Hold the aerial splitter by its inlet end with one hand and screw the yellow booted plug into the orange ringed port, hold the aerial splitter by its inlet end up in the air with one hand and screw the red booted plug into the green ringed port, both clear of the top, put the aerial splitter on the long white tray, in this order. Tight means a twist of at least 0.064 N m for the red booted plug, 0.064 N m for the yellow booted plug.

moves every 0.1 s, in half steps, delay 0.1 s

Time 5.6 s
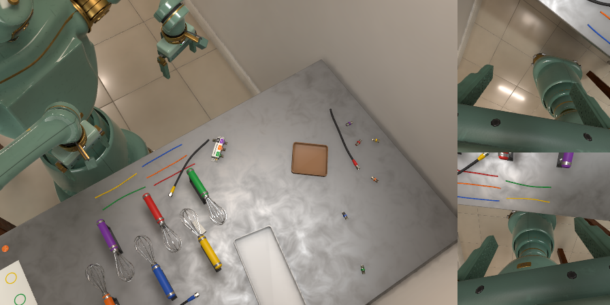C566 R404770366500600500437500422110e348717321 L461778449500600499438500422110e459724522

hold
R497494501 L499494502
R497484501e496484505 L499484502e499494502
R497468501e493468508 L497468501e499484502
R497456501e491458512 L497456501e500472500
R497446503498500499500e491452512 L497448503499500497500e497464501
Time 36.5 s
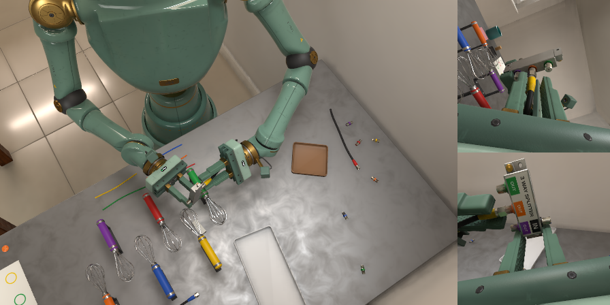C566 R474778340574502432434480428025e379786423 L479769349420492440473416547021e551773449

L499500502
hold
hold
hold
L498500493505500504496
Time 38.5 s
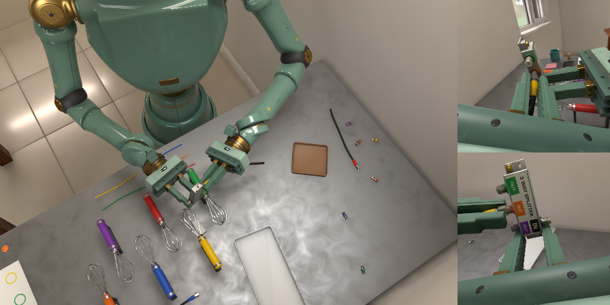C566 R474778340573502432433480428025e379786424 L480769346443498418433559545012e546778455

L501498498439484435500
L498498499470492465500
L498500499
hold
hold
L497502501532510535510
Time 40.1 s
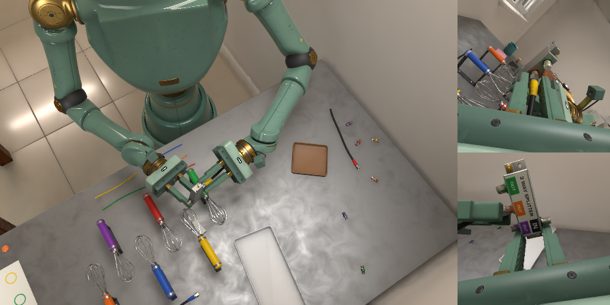C566 R474778340574502432434480428025e379786423 L479769347423496437459427555017e550774448

L500498500513504516500
L498500499472492472500
L499500497442484438500
L501502498428480420500
L503500499423478416500
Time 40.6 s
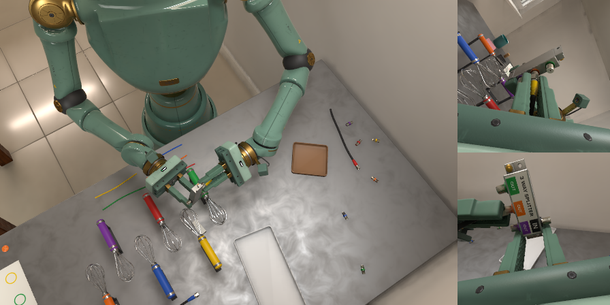C566 R474778340574501432434480428025e379786423 L479769347424498435449441562011e551774449

L503500499422480417500
L501498498422480417500
L501498498424480418500
L501496498423480416500
L501496498423480416500
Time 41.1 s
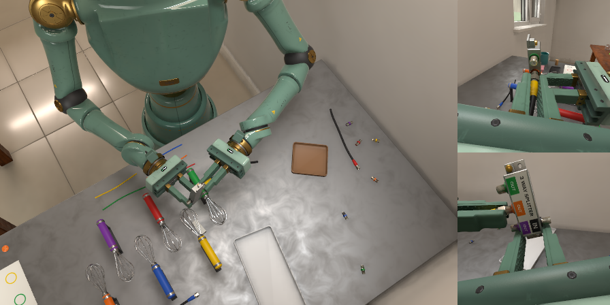C566 R474777340573501432434480428025e379786424 L480769346439500421426537556011e547778454

L500496500428480420507
L499498502473494471500
L497500503534512536500
L499502502569520577500
L499504504579522585500e542466473
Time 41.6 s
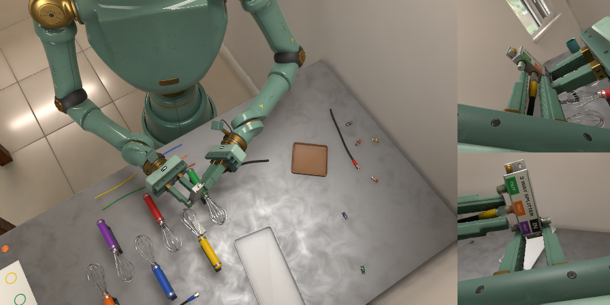C566 R474777340573502432434480428025e379786424 L480769346443497418434562543018e547778454

L496502505578522583500
L497500503573522579500e536466473
L497500503571520578500
L495498502574522581500
L495496502575524584500
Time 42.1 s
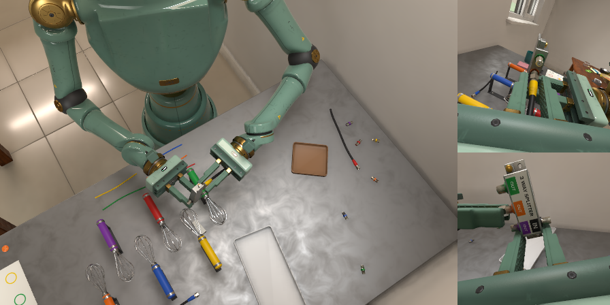C566 R474778340574502432434480428025e379786423 L479770347428501430434467567018e552773449

L497494503577522586500
L499494502558516567490
L497496501526508529500
L497498501485496484500
L498502499450486445500
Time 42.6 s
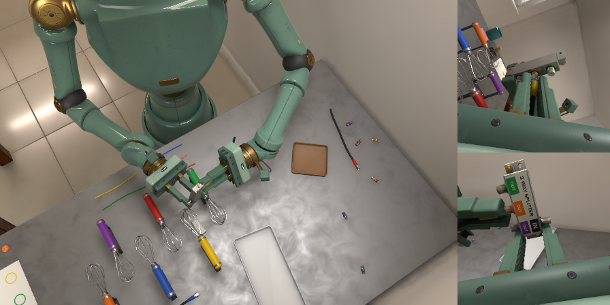C566 R474778340574501432434480428025e379786423 L479769347421492439473416546011e549774448

L500502500430480425500
L501502498422480417500
L501502498423480416500
L501500498423480416500
L503496499423480416500
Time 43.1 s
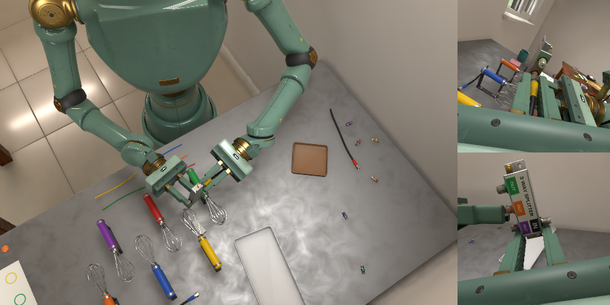C566 R474778340574501432434480428025e379786423 L479770346432502427427491568011e552774451

L501496498423480416500
L500496500423480416500
L500496500423480416500
L500496500456490452510
L499500502515506516507
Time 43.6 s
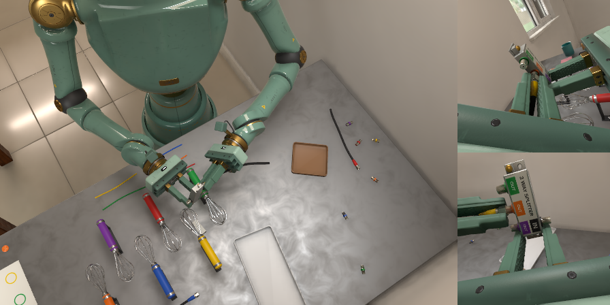C566 R474777340573501432434480428025e379786424 L480769346447494416445579529016e543781456

L499502504561518565500e527480485
L499502504577522584500
L496500505579522585500e551458468
L497502503578522583500e538466472
L497500503576522582500e509488482
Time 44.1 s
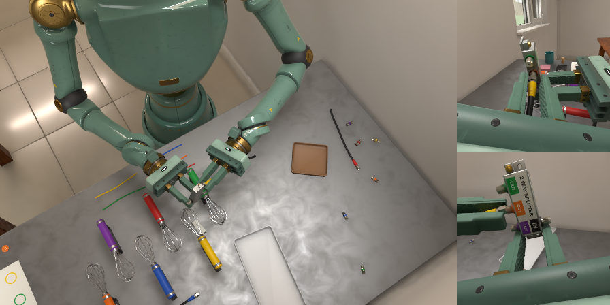C566 R474778340573502432434480428025e379786423 L479769347435502424425510565018e552774451

L495496502575522584500
L495494502579522587500
L497494501579522587500
L497494501561518570490
hold
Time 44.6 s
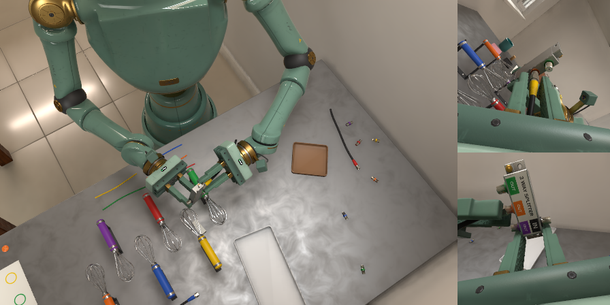C566 R474778340574502432434480428025e379785423 L479769347422494438467420550018e549775448

L497500501489498489500
L497502501453488448500
L500502500430480425500e517492506
L501502498423478416500
L503502499421478415500
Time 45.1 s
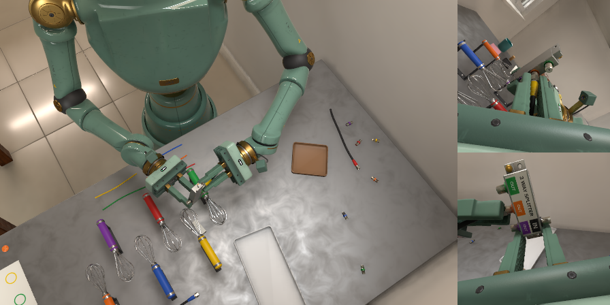C566 R474778340574501433434480428025e378786423 L479769347426499433442450565011e551774449

L503500499423480416500
L501498498425480416500
L501496498423480416500
L500496500423480416500
L500496500425480416500
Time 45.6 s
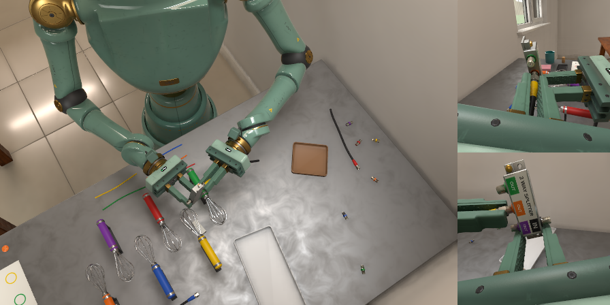C566 R474778340573501432434480428025e379786424 L480769346441499419429549551011e546779455

L500496500437484429500
L497498501467494462500
L497498501490500488500
hold
hold
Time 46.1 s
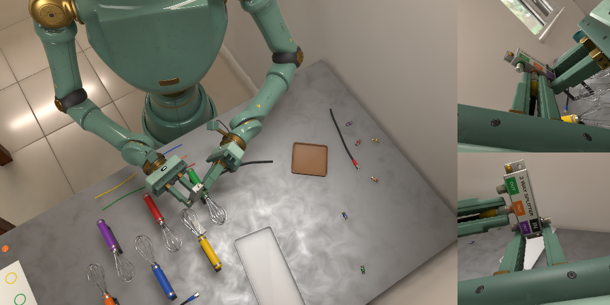C566 R474777340573501432433481428025e379786424 L480769346448491415453586520011e542781457

L497502503532510535510
L499504504563520571507e525482486
L499504504579524585500
L497502503581524586500
L496500505579522585500
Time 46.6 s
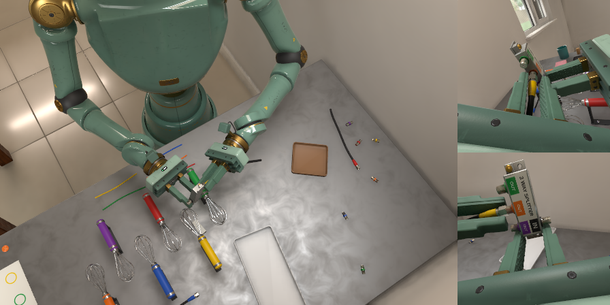C566 R474778340573502432434480428025e379786424 L480769346440500420427540555018e548777453

L499500504576522582500e530474477
L497498503577522584500
L495494502575522584500
L495492502577522584500
L497494501574522581490
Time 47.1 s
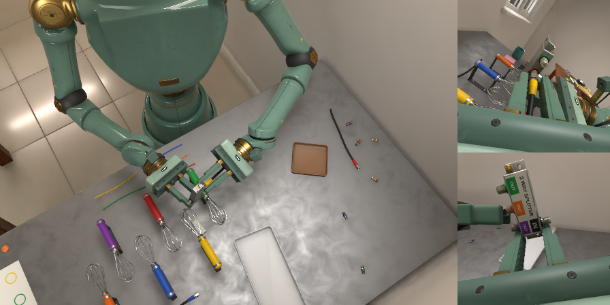C566 R474778340574502432434480428025e379786423 L479769347425498434448441562018e550774449

L497496501545514551500
L499498502510502512500
L499500502469490469500
L500502500439484435500
L501502498426480419500
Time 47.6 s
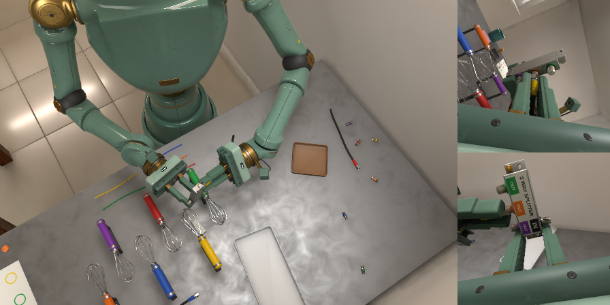C566 R474778340574501433434480427025e378786423 L479769347422495437460427555011e550775449

L501500496423478416500
L503500499422480417500
L503498499424480418500
L501498498423480416500
L500496500423480416500
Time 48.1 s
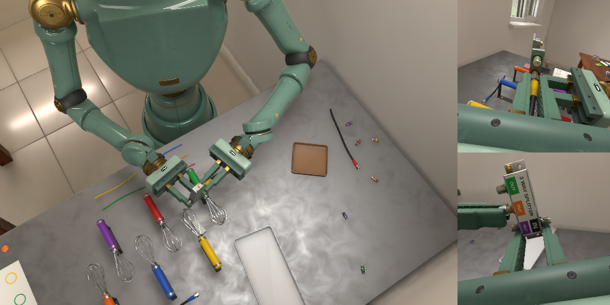C566 R474778340574501432434480428025e379786424 L480770346437502423425520562011e548777453

L500494500423480416500
L500494500430482425507
L499498502479496477500
L499504504538512542500
L499504504571522578500e536474479
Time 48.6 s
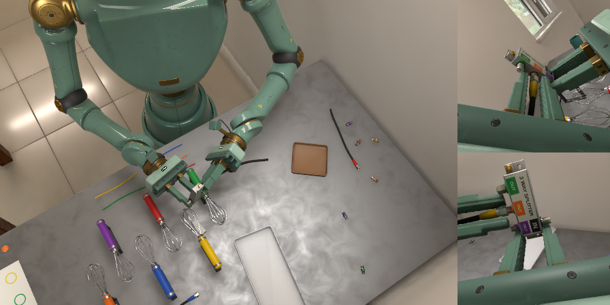C566 R474777340573502432434480428025e379786424 L480769346446495416442574533018e544780456

L497502503581524586500
L496500505579522585500
L497500503578522583500e531472475
L497500503576522582500
L495496502577522584500
